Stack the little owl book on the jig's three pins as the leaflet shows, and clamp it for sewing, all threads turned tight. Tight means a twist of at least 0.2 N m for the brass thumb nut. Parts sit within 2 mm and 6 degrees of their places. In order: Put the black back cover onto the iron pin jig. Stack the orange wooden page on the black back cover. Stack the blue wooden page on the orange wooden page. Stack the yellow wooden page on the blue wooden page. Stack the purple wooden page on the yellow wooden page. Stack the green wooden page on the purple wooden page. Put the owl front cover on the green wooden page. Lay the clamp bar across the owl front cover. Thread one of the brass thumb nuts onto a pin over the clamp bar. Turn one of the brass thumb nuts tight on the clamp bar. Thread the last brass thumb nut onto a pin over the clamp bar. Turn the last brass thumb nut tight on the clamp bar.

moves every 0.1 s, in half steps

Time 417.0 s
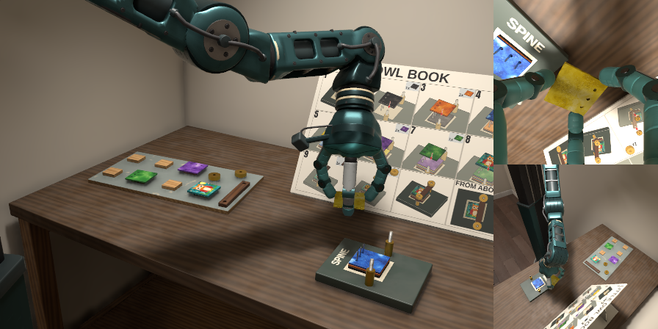C523 R546597443505600507519492598054t500467651i531518652m468518652e489527427

R495506472493462505500i493497498m507497498
R500504473496462505500i493497498m507497498
R501504474496460505500i493498498m507497498
R504502474497460503500i493498498m507497498
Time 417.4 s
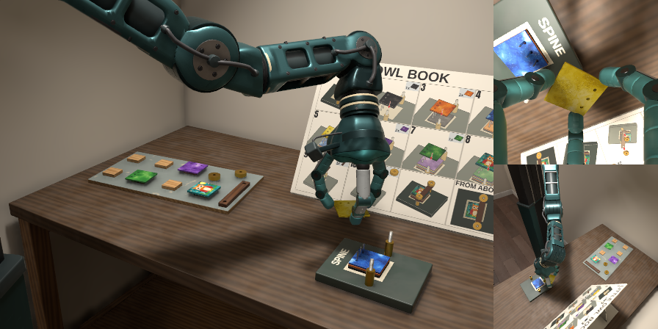C523 R546598438500600505490495599054t500467651i531518652m468518652e486533424

R503502476499460502500i493498498m507497498
R504502477500462500500i493497498m507497498
R507502477500462500500i493497498m506497498
R507500477500460500500i493497498m506497498
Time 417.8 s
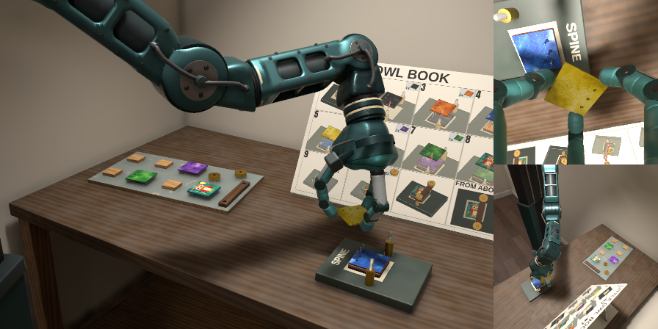C523 R547598433498600504463495593054t500467651i531518652m468518652e482539420

R507500474500460500500i493497498
R507500477498460499500i493498499m507497499
R507500477498460499500i493498499m507497499
R508498475500462497500i493498499m507497499
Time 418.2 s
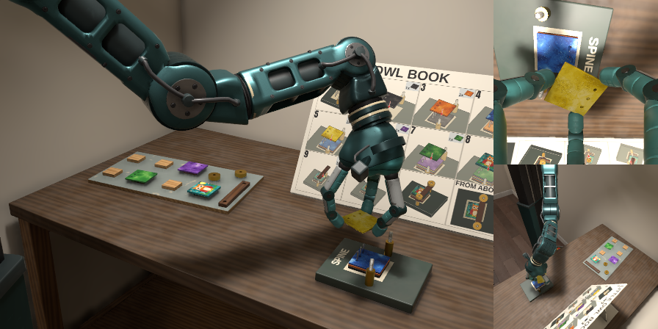C523 R549598428497600503438496578054t500467651i532518652m468518652e479544416

R508498475500462497500i493497498m507497498
R508496475498462496500i493497498m507497498
R508498475497462497500i493497498m507497498
R508508478497470497500i493498498m507497498
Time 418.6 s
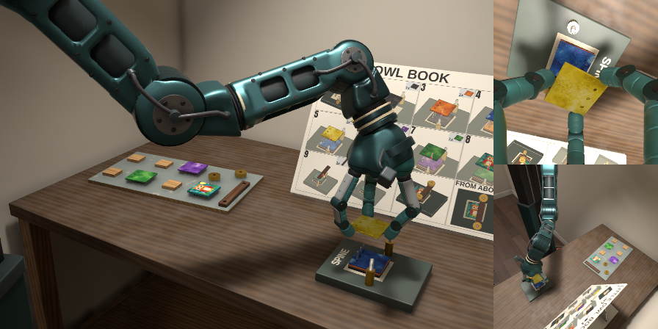C523 R551598422498600501419498559054t500467651i532518652m468518652e476548411

R506522484500478497500i493498498m507497498
R502532491500488497500i493497498m507497498
R500534497i493497498m506497498
R500524500i493497498m506497498
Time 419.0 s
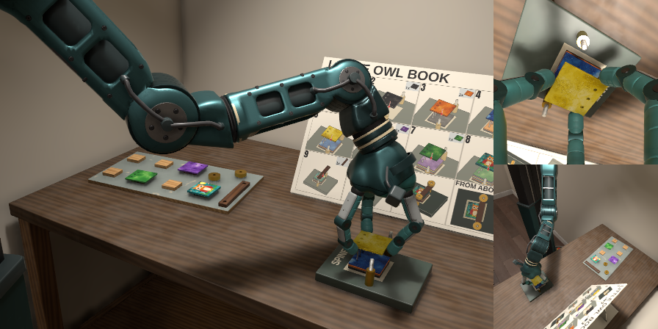C523 R551603421499600500415499553054t500467651i532518652m468518652e474550409

Ri493498498m507497498
R500500500500500500500i493498499m507497499
Ri493498499m507497499
R500500500i493498499m507497499
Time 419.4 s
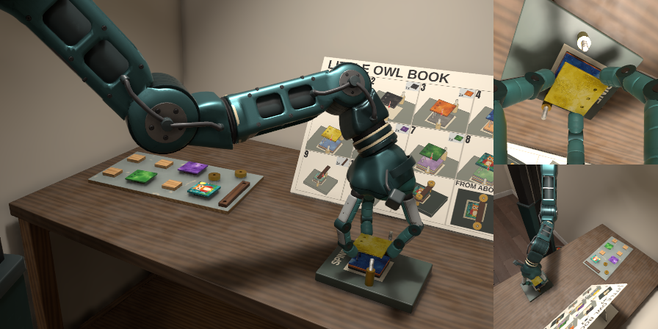C523 R551604421499600500415499553054t500467651i532518652m468518652e474550409

R502502501i493497498m507497498
R502504501500498500500i493497498m507497498
R502504501i493497498m507497498
R500504500i493498498m507498498
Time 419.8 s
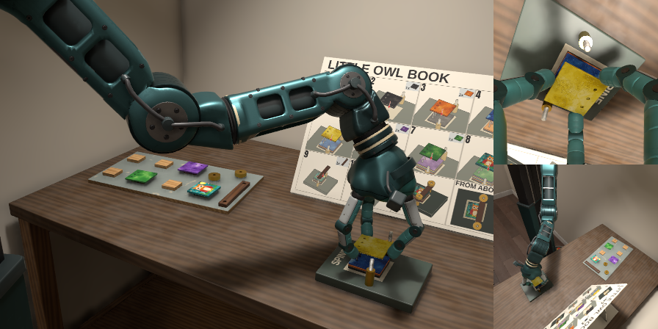C523 R552605421499600500415499552054t500467651i532518652m468518652e474550409

R500504500i493498498m507498498
Ri493498498m507498498
R500504500i493498498m507498498
R500504500i493498498m507498498
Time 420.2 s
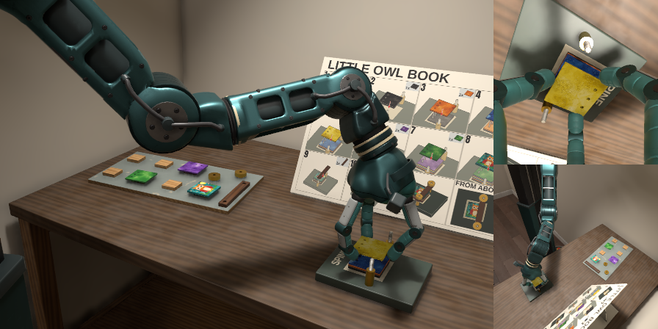C523 R552606421499600500415499552054t500467651i532518652m468518652e474550409

R500506500i493498498m507498498
R500508500i493498499m507498499
R500512500i493498499m507498499
R500512500i493498499m507498499
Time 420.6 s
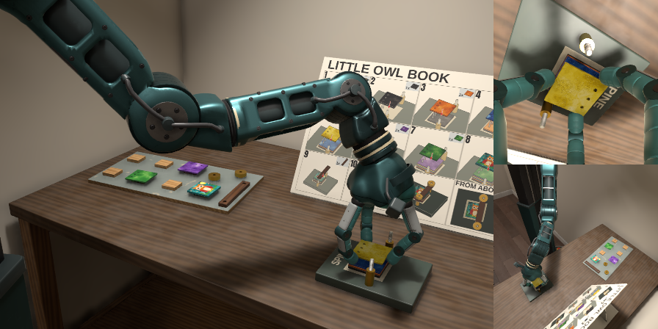C523 R552608421499600500415499552054t500467651i532518652m468518652e474550409

R500510500i493498498m507498498
R500510500i493498498m507498498
R500510500i493498498m507498498
R500510500i493498498m507498498
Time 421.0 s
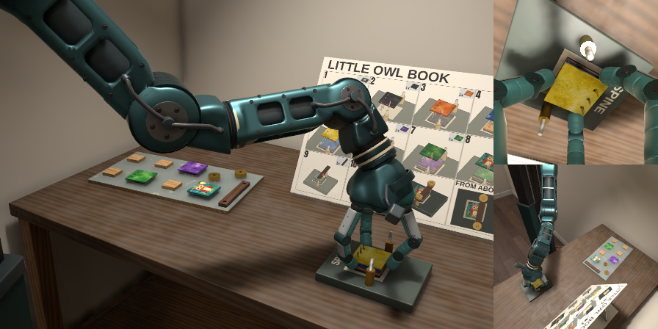C523 R552610421499600500415499552054t500467651i532518652m468518652e474550409

Ri493498498m507498498
Ri493498499m507498499
Ri493498499m507498499
Ri493498499m507498499
Ri493498498m507498498
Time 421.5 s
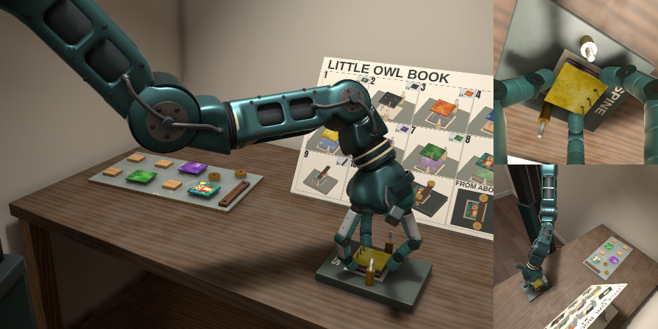C523 R552611421499600500415499552054t500467651i532518652m469518652e474550409

Ri493498498m507498498
Ri494498499m505498499
Rt500501500i498499500m502499500
Rt500499500i501500500m499500500
Rt500498500i501501500m499501500
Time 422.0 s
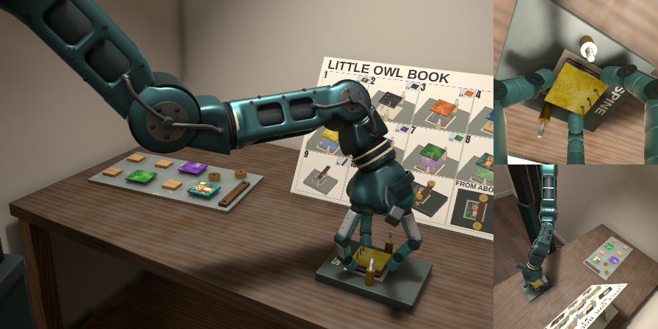C523 R552611421499600500415499552056t500466651i533519652m467519652e474550409

Rt500497500i502501500m498501500
Rt500497500i502501500m498501500
Rt500497500i502501500m498501500
Rt500496500
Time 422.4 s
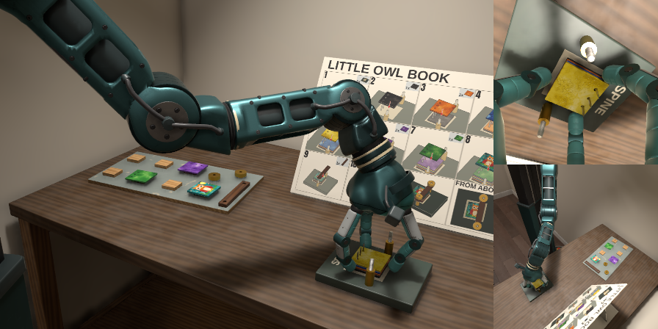C523 R552611421499600500415499552062t500463652i535520652m465520652e474550409

Rt500496501
hold
R500496500
R500478500
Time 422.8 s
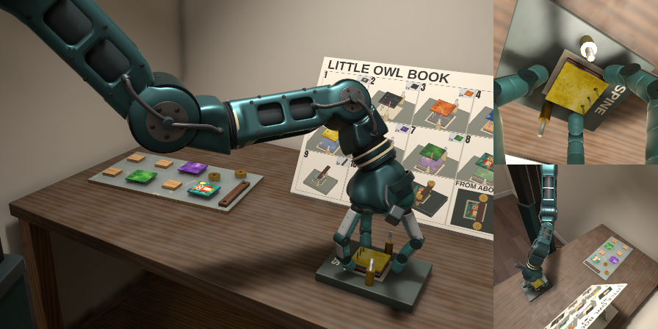C523 R552610421499600500415499552065t500459652i535520652m465520652e474550409

R497456503
R490438515500498500500
R480436533499496502500
R464458559499490502500
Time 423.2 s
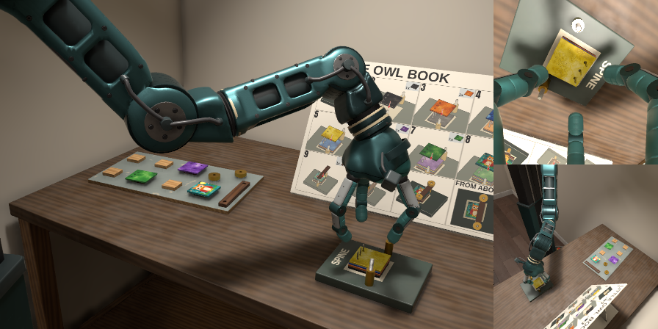C523 R550599424499600500414499551065t500459652i535520652m465520652e473550411

R450486581500486500500
R441500592500484500500
R438500592500484500500
R438500592500484500500
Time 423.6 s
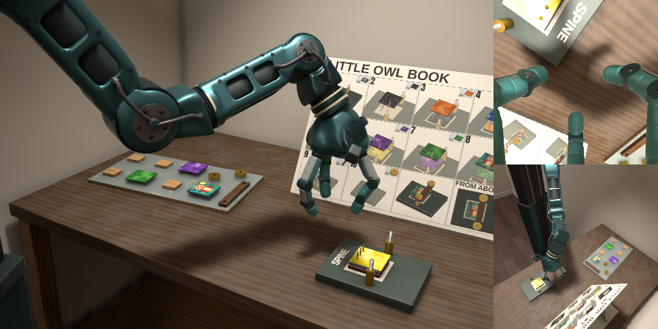C523 R537597444500600500408500540065t500459652i535520652m465520652e466553417

R437502591500484500500
R435500589502482501500
R434500588502482501500
R435500587500482500500
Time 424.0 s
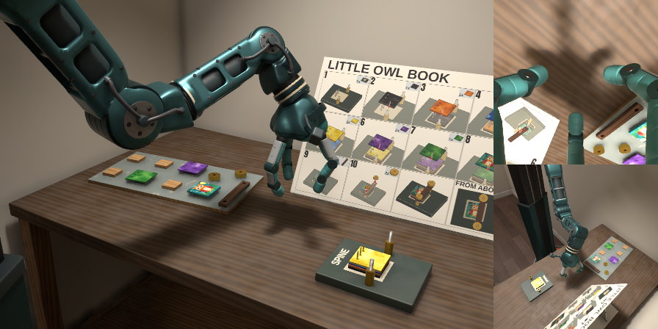C523 R523597462500600500404500528065t500459652i535520652m465520652e459554423

R433500585500482500500
R431500585502482501500
R431500585502482501500
R429500584500482500500
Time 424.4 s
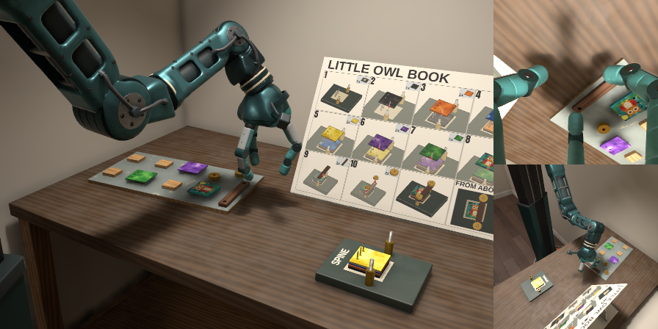C523 R508597480500600500401500515065t500459652i535520652m465520652e453554430

R428500583500482500500
R426500582502482501500
R426498582502482501500
R425500580502484501500
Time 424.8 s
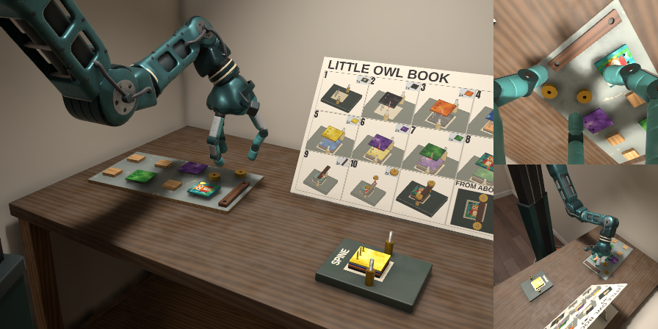C523 R493597497500600500400500503065t500459652i535520652m465520652e447551438

R424502577500484500500
R426510573500486500500
R429518569502486501500
R443530556502488501500
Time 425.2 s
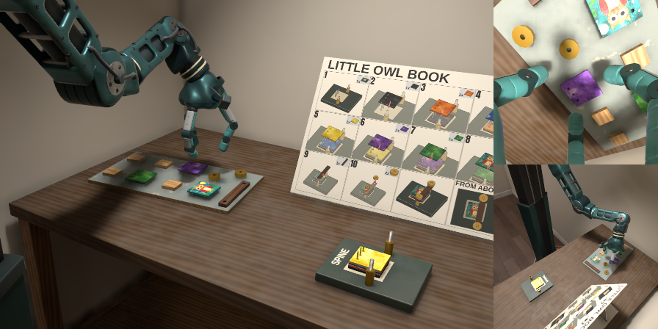C523 R478600512500600500400500492065t500459652i535520652m465520652e441547446

R456538541500492500500
R473536524500496500500
R487530512
R496518505
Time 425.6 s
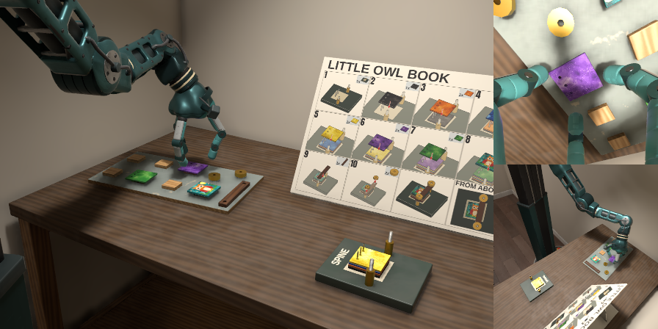C523 R472607516500600499401500490065t500459652i535520652m465520652e439544451

hold
hold
hold
R502514501
R502528504
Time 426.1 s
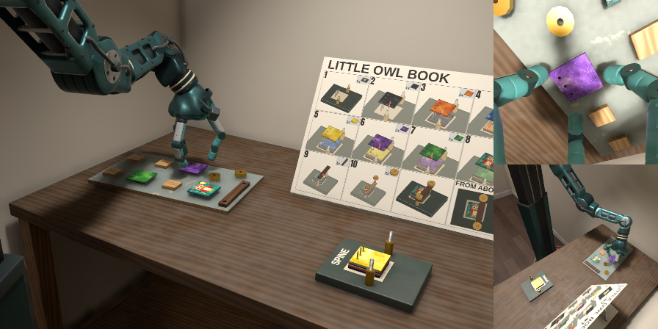C523 R472608516500600500401500490065t500459652i535520652m465520652e439543451

R502532501
R502524501
R500514500
R500504500
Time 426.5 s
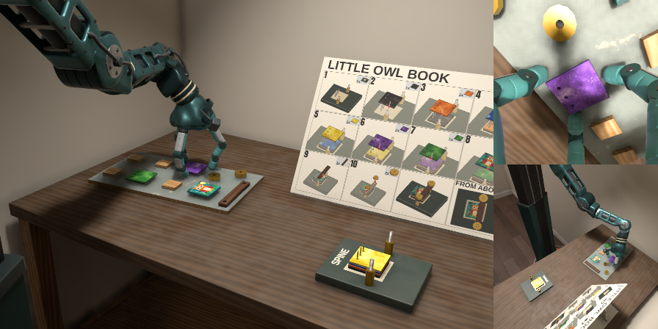C523 R473614517500600499401500490065t500459652i535520652m465520652e439542453

hold
hold
Rt500506500i495497500m504497500
Rt500511500i491495500m509495500
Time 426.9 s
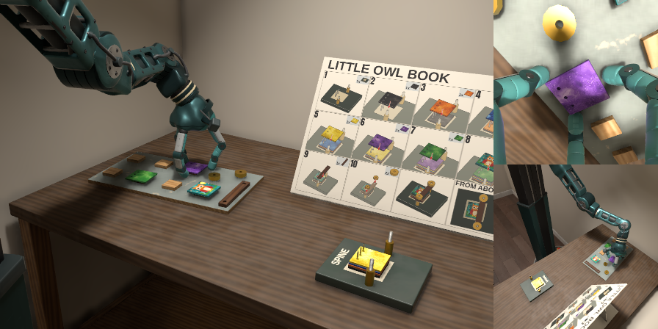C523 R473614517500600500401500490059t500462653i533519652m467519652e439542453

Rt500511500i490494500m510494500
Rt500502499i498499499m504498499
Rt500503498i496498498m506496498
Ri498499498m507496497
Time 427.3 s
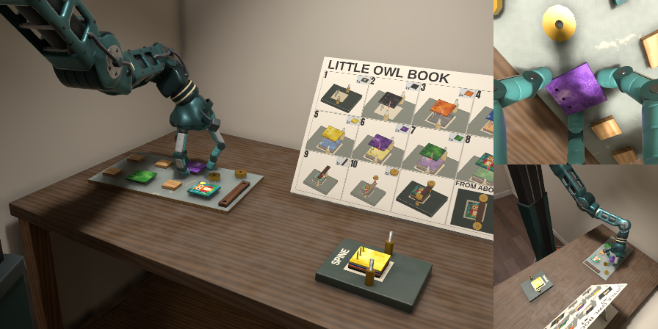C523 R473614517500600500401500490054t500464653i529516652m468518653e439542452

Rt500508498i496498499m509494497
Rt500509498
hold
hold
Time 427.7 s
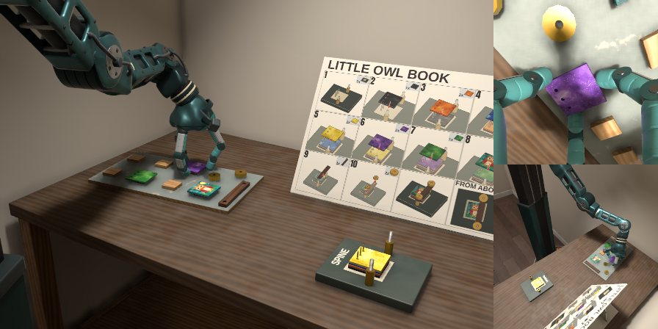C523 R473614517500600500401500490053t500464653i528516652m469518652e439542452

R500480500t500508498m508494498
R504458498502502501500m507494498
R526446488502514501500m507494498
R549448477500528500500m507493498
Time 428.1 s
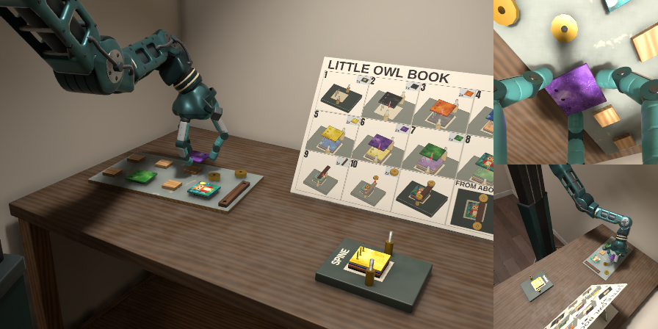C523 R476605515500600500400500496053t500464653i528516652m469518652e440543451

R563454470500538500500m507493498
R565466469499540502500m507493498
R562476466499540502500m507493498
R560484462498540499500i498499500m507493498
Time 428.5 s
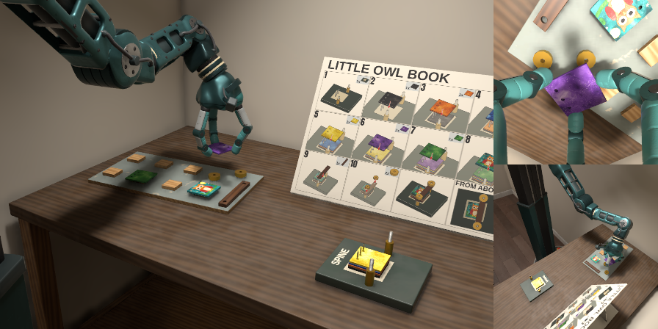C523 R488599509499600500402499521052t500464653i528516652m469518652e447541451

R557488459498540499500m506493498
R552492455500540500500m506493498
R548496454500540500500m506493498
R545498452500540500500m506493498
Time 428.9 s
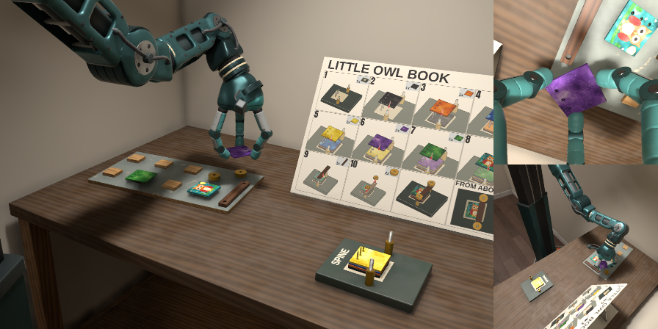C523 R499598501500600501412499548052t500465653i528516652m469518652e453539450

R542500452500540500500m506492498
R541500450500540500500m506492498
R538500451500540500500i499499499m506492498
R538498451500540500500m506493498
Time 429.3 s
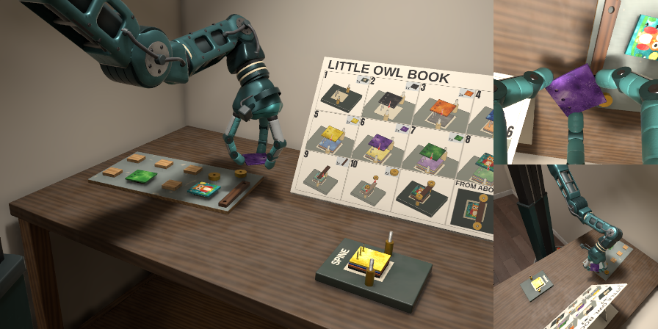C523 R508598489500600501432499574052t500465652i528516652m469518652e459539447

R538500454500540500500i499499500m506493498
R540500458500540500500m506493498
R540502460500540500500m506493498
R543500463500540500500m506493498
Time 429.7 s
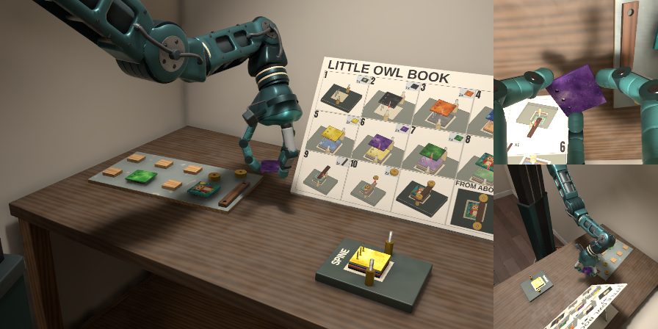C523 R516598482500600502453499588052t500465652i528516652m469518652e466536445

R543498463500540500500m506493498
R543498466503540500500m506493498
R542498465504540498500m506493498
R542496465504540498500m506493498
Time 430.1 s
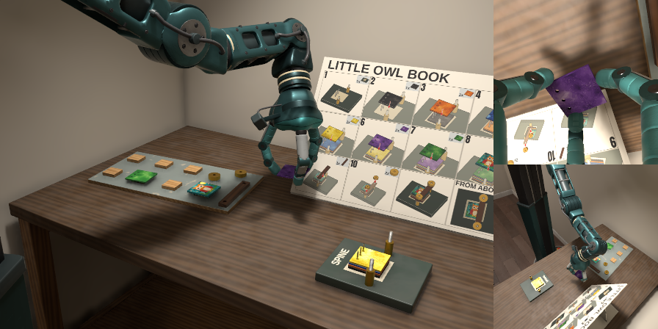C523 R525598474501600503481497598052t500465652i528516652m469518652e474530443

R542494465505540497500m506493498
R542494465507540495500m506493498
R542496465507538495500m506493498
R540494466510538495500m506493498
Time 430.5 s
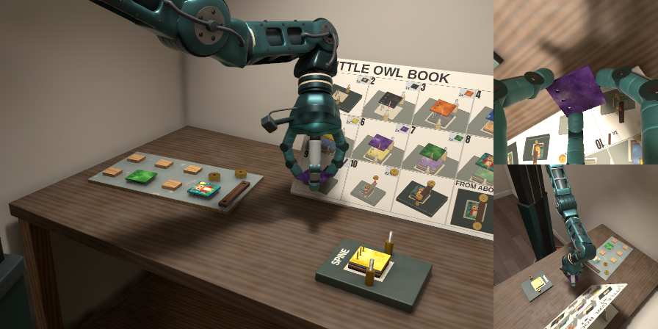C523 R534597467506600507509493599052t500466652i528516652m469518652e482525440

R539494468511538494500m507493498
R538494469511538494500m507493498
R536494473511538494500m506493498
R532494475511538494500m506493498
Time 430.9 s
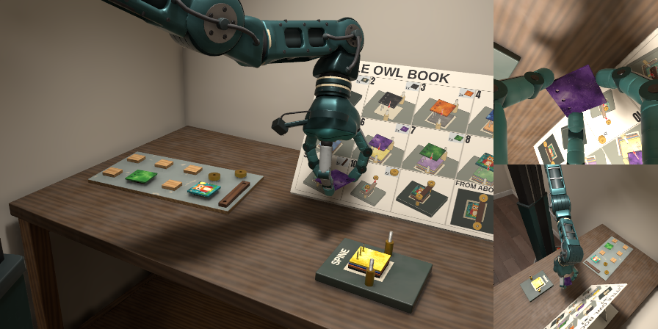C523 R542595461513598512535484592051t500466652i528516652m470517652e487523434

R530496478510538495500m506493498
R527496481510538495500i498498499m506493498
R526494483510538495500m506493498
R521496482511538496500m506493498
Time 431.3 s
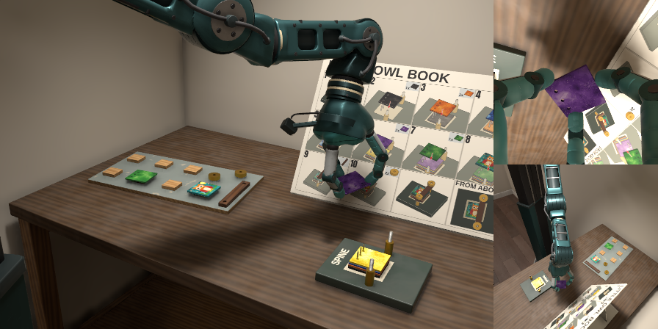C523 R548594457520597514558476578050t500466652i527516652m470517652e490522430

R519496485511540496500i499499500m506493498
R516498485510540498500i500499500m506493498
R515498486508538499500m506493498
R512498486507538501500m506493498
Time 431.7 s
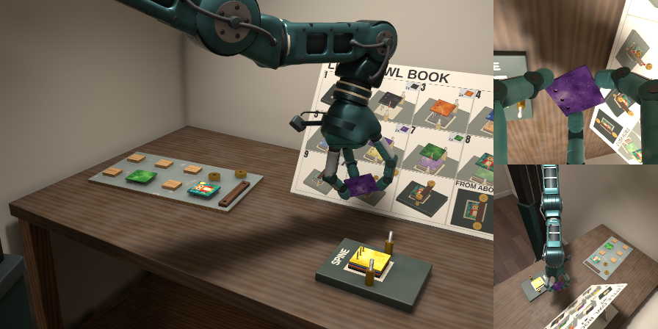C523 R552594453526595514579470553051t500465652i527516652m469518653e492522427

R509498487507538501500i498499499m507493497
R506500487509538502500m507493497
R503500487507540504500m508492497
R502500486506540505500m508492498
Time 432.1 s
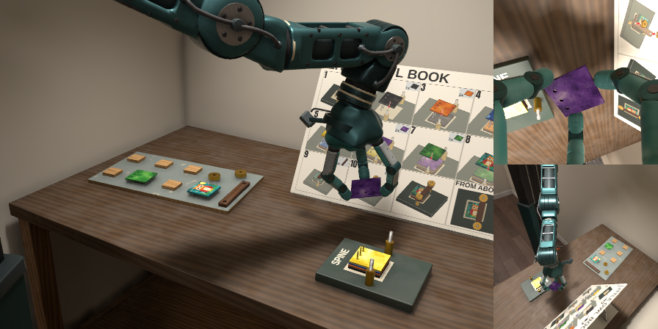C523 R554594451528595511591470527052t500465652i526515651m468519652e494522423

R500502484505538507500m508492498
R499504483506538508500i499500500m508492497
R497502482506538508500i499500500m508492497
R496502480505538510500i499500500m508492497
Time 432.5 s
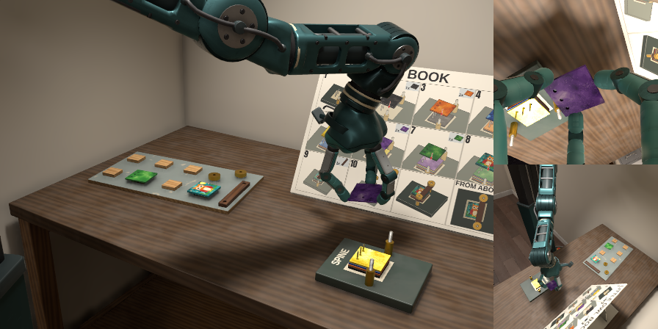C523 R553594447525596507597475500052t500465652i526515651m468519652e495522420

R496504478504538511500i499500500m508492498
R494504476504538511500i499500500m508492498
R493504475504538511500i499500500m508492498
R494506473502538513500i499500500m508492498
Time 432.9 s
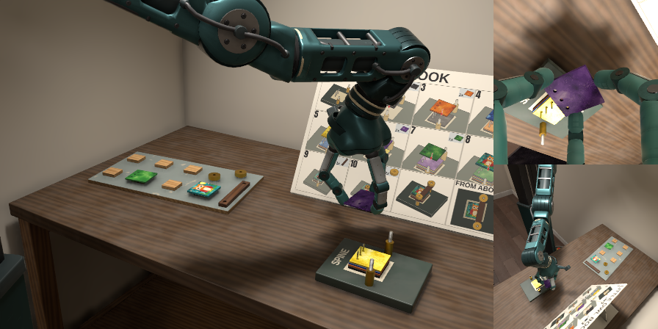C523 R552595442519598503595483472052t500465652i526515651m467519653e496523416

R492506472502538513500i499500500m508492498
R494504471502538513500t500506499i498500500m508492497
R495506472504538511500i498501500m509492497
R499502470502538510500i498501500m508492497
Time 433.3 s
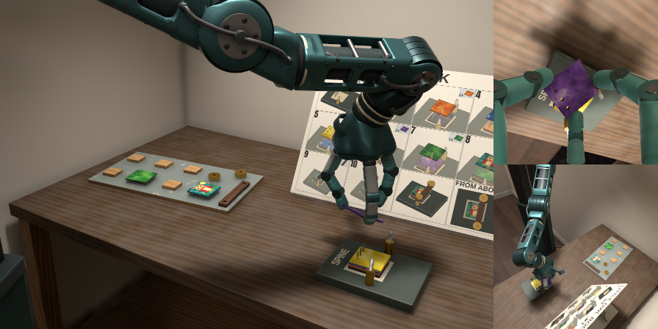C523 R551596436511599501584491447051t500465653i526515651m468518652e497524411

R499504470502538510500i497498499m508493497
R501504472502538510500m508493498
R500504473501540508500i498499499m508493498
R501504477500538506500m508493498
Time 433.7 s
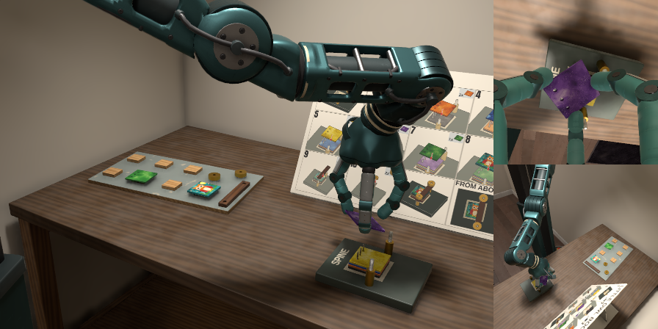C523 R551597430504600499566497425049t500464653i523513651m468518652e497526406

R502502486500524503500m508493498
Rm508493498
Rm508493498
Rm508493497
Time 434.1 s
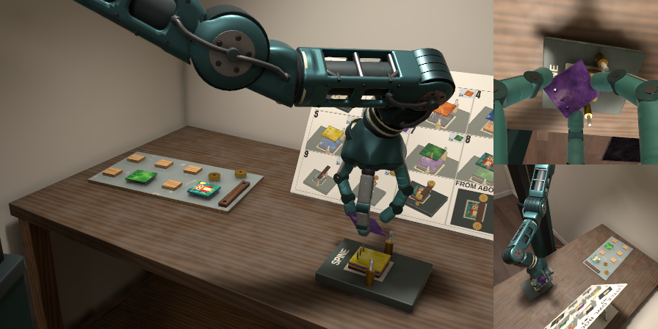C523 R551597429503600499561497421049t500464653i523513650m469518653e496527405

R498500499500502500500m508493497
R501500490500516503500m508494497
R503502481500530503500t500507498m507494498
R504500480500538503500m507494498
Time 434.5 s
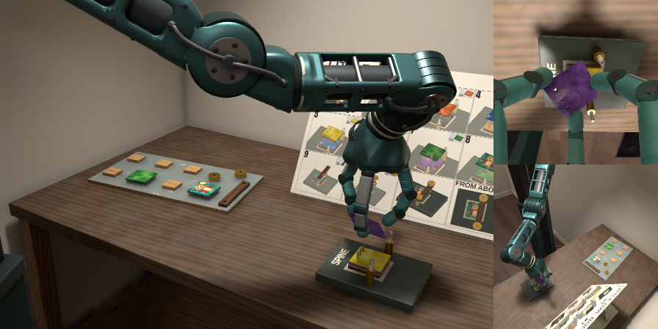C523 R551597427502600499552498415049t500464653i523513650m469518652e495529403

R503502481500540503500m507494498
R503500484502540504500m507494498
R503500484502540504500m507494498
R503498484502540501500m507494498
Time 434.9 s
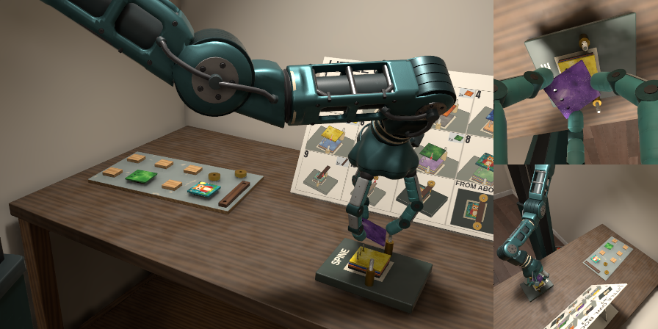C523 R552597423498600500522500402048t500465653i523513650m469518652e492534400

R501500487502538501500m507494498
R499510489502532501500m507494498
R499522492502524501500m507494498
R498532496502514501500m507494498
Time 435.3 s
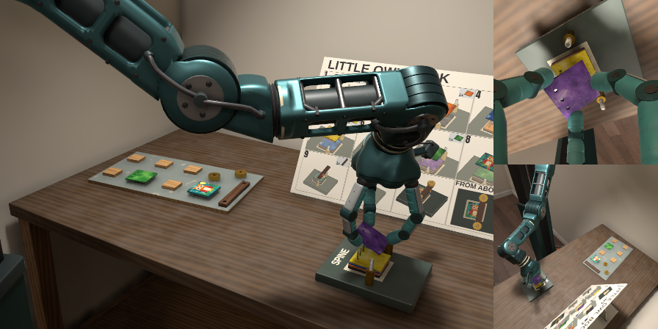C523 R552600421497600501501501400048t500465653i523513650m469518652e488539398

R498534499m507494498
R500522500m507494497
R502508501m507494497
Rm507494498
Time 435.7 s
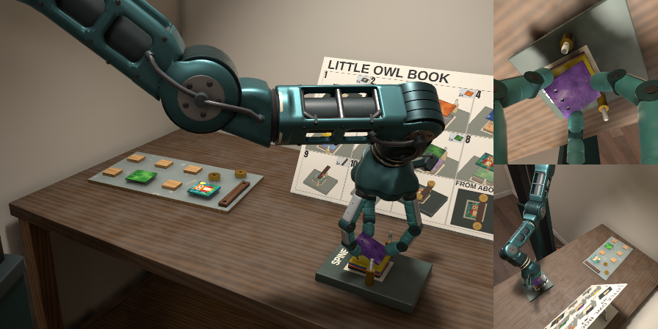C523 R552604421497600501500501400048t500465653i523513650m469518652e488538398

Rm507494498
R498500499m507494498
R495502493501500496500m507494498
R493502486504500493500m507494498
